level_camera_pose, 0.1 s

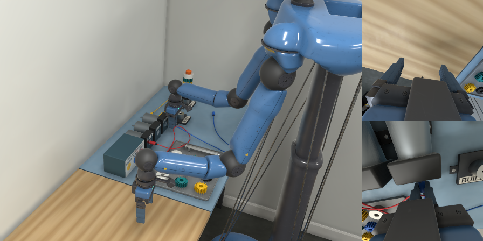R 33 1111 1783, 0 100 0, 37 0 93, 15. L -59 1030 1068, 0 100 0, 20 0 98, 94. Base. Camera 2012, 4 52 85, 100 -7 0
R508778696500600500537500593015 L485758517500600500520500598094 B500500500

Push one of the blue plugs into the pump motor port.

R507778696500600500537500593000
